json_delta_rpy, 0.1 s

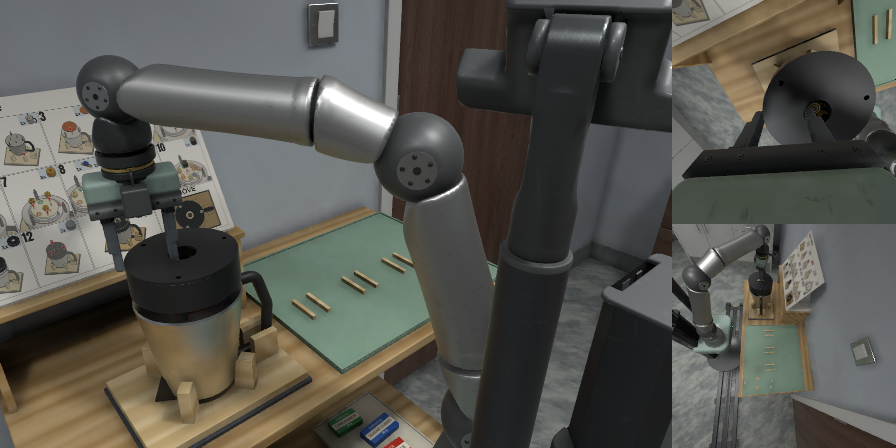R 399 304 264, 0 0 -100, -24 -97 0, 59. Base. Camera -242 484 620, 70 -56 -45, -62 -78 0

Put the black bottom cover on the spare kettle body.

{"arm": {"position": {"x": 0.4, "y": 0.0, "z": -2.8}, "grip": 0.45}}
